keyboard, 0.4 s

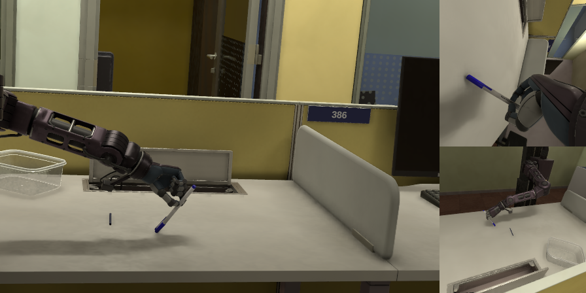R -48 470 1574, 66 65 -38, 50 0 87, 0, tips 14 31 89, 16 47 92, 6 38 53, -9 36 47, -19 36 43. Camera 545, 2 20 98, 100 -8 0

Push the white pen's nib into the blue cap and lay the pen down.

> a28 r15 w17 k12 l20
